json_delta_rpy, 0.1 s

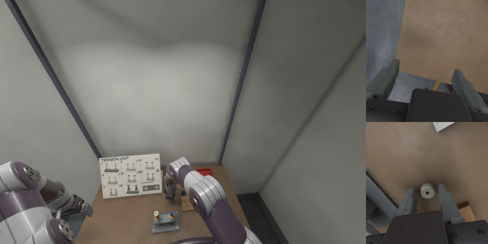R 452 -38 27, -1 -1 -100, 91 -42 -1, 40. L 380 429 237, 0 0 -100, 0 -100 0, 94. Base. Camera 30 -18 959, 81 -19 -56, -23 -97 0

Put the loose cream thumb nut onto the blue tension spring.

{"right": {"position": {"x": -0.1, "y": -0.5, "z": -3.4}}}
